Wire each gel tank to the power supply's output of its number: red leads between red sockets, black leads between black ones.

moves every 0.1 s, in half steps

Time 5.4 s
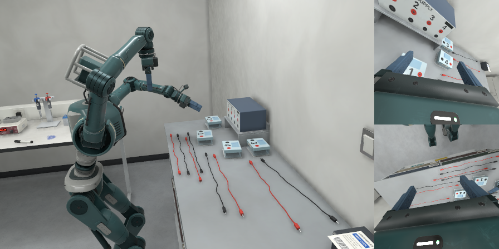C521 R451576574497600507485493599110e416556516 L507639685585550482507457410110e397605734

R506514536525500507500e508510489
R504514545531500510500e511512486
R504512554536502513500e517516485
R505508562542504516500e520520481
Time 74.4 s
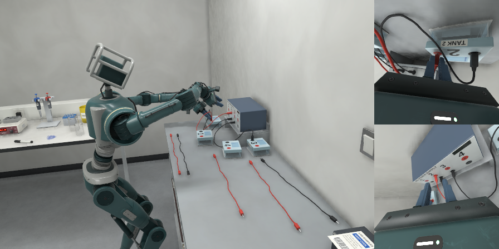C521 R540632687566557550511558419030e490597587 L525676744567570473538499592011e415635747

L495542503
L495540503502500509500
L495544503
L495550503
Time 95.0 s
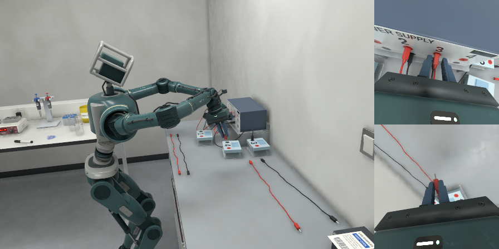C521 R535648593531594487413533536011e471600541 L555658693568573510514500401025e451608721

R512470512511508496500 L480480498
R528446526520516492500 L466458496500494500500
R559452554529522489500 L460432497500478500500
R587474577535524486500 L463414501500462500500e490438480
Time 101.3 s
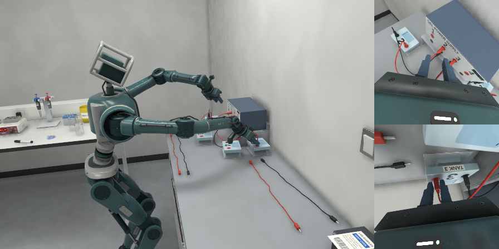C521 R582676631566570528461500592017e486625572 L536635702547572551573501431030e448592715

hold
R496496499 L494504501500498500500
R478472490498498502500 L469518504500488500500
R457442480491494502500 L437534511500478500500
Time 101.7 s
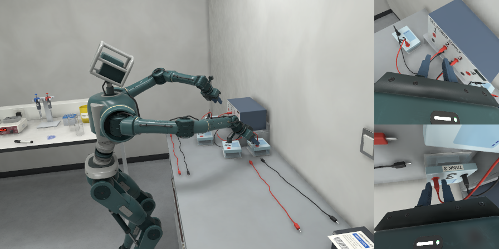C521 R581676631565570528460500592025e486623569 L535636702546572552574501433030e447591716

R455412479482488509500e489440461 L410548512500468500500
R466394485473482515500e496430499 L395560517500460500500
R479384492468478518500 L389564518500458500500
R485380493468478518505 L385564517500458502500e491508527
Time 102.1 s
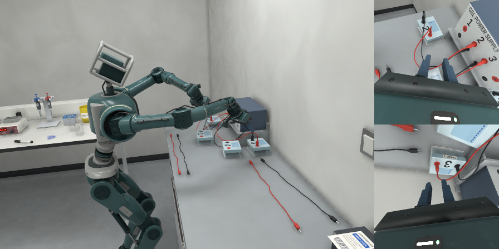C521 R573652626555581521449513585025e485610567 L512648706530571564590500457030e445592724

R471384491468478518500 L385564515500458502500e494512523
R450394484468478518500 L386564513500458502500e496518524
R420424473468478518500 L386566513500458502500e497510514
R395456462468480518500 L390568514500456500500e498508510
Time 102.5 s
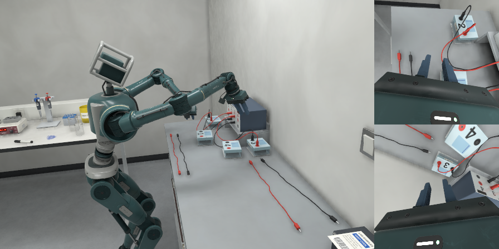C521 R561629623540591509433523570030e482596572 L487662709509571570599500486030e443594728

R382480455468480516500 L398574511500456500500e504526513
R376496456468480516500 L412582512500462502500e507542516
R376502456468480518500 L445576512500476502500
R376504454468480520500e474484452 L476560508
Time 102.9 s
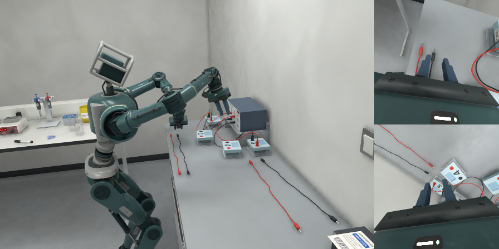C521 R538627615530595494421528555030e477591559 L469677712492571570599500511030e444601731

R374502454468478518500e471476460 L493534503
R374502456468478518500e462458466
R376508456468480518500e452442475
R380518457468480518500e452442483
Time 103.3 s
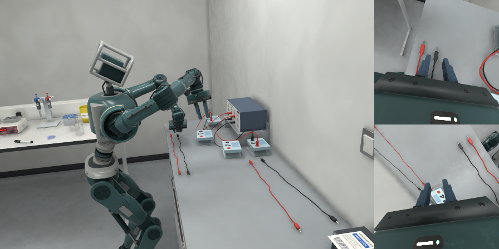C521 R507627604519594472409527531030e468582551 L468683712491571570599500513030e445604731

R391544461468480520500e469464492
R409572467468480520500e495492503
R439600476470480519500e525516521
R468616484470480519500e545530543
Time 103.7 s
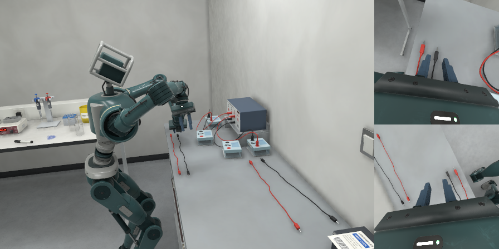C521 R487642597512587453402519510030e466579551 L468683712491571570599500513030e445604731

R485622491470480519500e555542563 L500502500
R495622495470480519500e558550572
R499618494470480517500
R501612492475482516500e547574562
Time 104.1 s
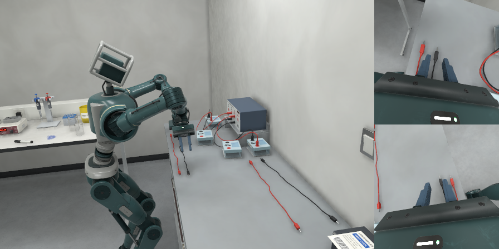C521 R486669595509575434400505492030e479590567 L468683712491571570599500513030e445604731

R501588494486490510500
R499562496
R498532498
hold
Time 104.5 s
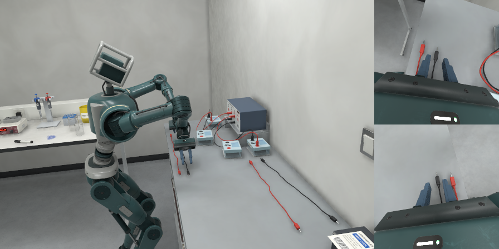C521 R486683594509570429401500487030e483600573 L468683712491571570599500513030e445604731

hold
hold
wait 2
L500498498
hold
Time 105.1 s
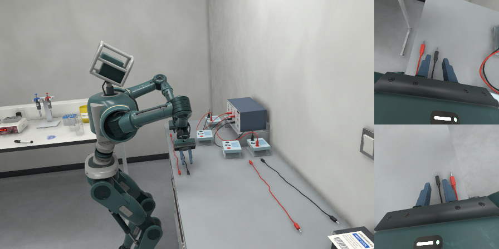C521 R486683594509571430401501487030e483600572 L468683712491571570599500513030e445604731

hold
hold
R502508490500498500492 L500510510500500500492
R502516480 L498518522
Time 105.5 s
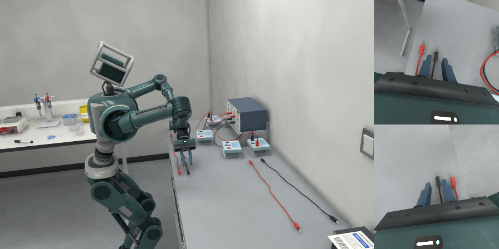C521 R486684593510571430401501487027e483600572 L468684713491571570599500513026e445604731

R502524476 L497526526
R502528478 L497530526
R501526486 L499528518
R499520494 L499522508
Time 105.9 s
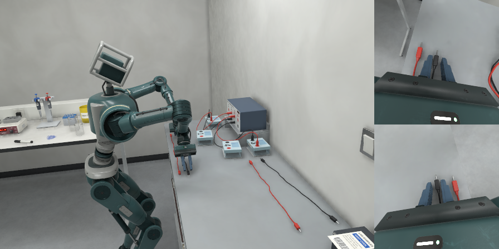C521 R486690588510571430401500486022e484603569 L467690718490571570599500513022e444608734

R500518498 L500518502
R500516500 L500514500
L500510500
hold
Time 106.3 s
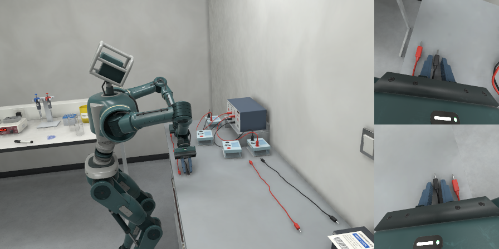C521 R486692588510571430401501486022e484605570 L467692718491570571599500513022e445609734

R502502500500500502500
hold
hold
L500506500
R502500500500500500478 L500504500498500500478
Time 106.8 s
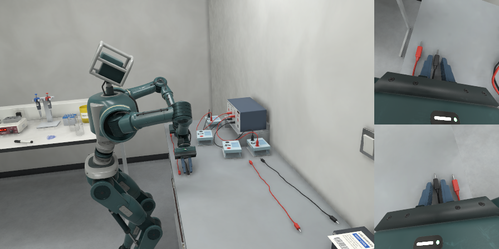C521 R486692588510571430401500486022e484606570 L467692718490570571599500513022e445609734

hold
hold
L502502500
R500498502 L502498498
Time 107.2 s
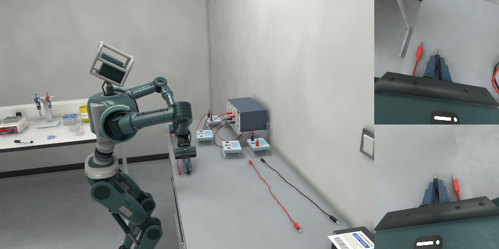C521 R486692588510571430401500486011e484606570 L467692718490570570599500513011e445609734

R499482508 L504470489
R499464516502500498500 L504434476498506500500e493452495
R496446520509504498500 L506402477500522500500
R496434520515508495500 L510386481500536500500
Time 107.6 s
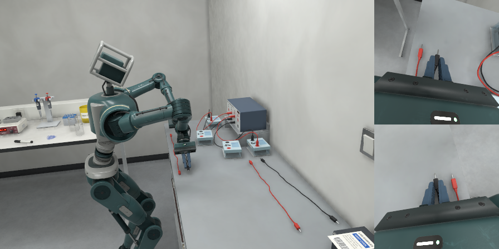C521 R486687591510572431401501487011e483601568 L468682715494571570600500509011e443600733

R497430518522512490500e474450456 L508380489500544500500
R497428514527516489500 L511378496500546500500
R500426510529516489500 L524380502500544498500
R500426508529516489500 L541388508502544498500e436446527
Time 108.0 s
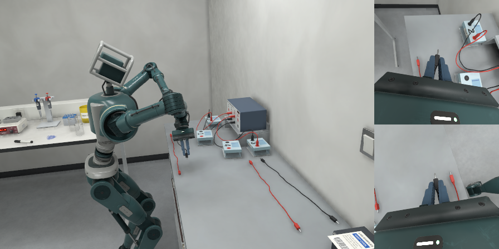C521 R485669595509584447401511499011e476591556 L471652713520571567596499472011e430584739

R500426508529516487500 L572412518502546500500e449468525
R502426509529516487500 L599436525500546500500e467492524
R509428516529516489500 L614464530500546498500e485510524
R516430525529516489500 L623486529500548498500e498522520
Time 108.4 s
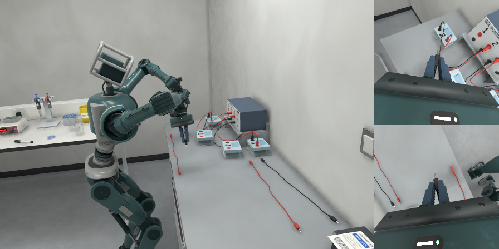C521 R486654597512592463402518513011e467587544 L488637717539571558583500445011e423581744

R523438539530516489500 L624498532500548498500e507530516
R527448550530516489500 L624502532500546498500e514534513
R533460561529516487500 L625510530500546498500e521538506
R540472569529516487500 L619522527501546496500e526542503
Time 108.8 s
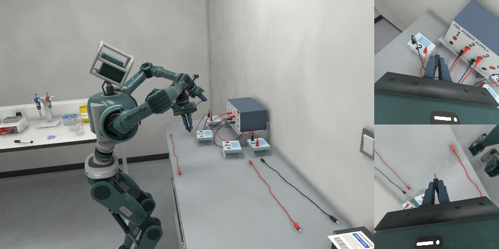C521 R492640608518597486408522532011e465584543 L518637724559571539555500417011e426588747

R543482573530516489500 L598552520501546496500e523552508
R543490573531516487500 L575580512500546498500e520560512
R542494571531516487500 L556602506500544500500e521564510
R540494569529514489500 L545606500500538500500
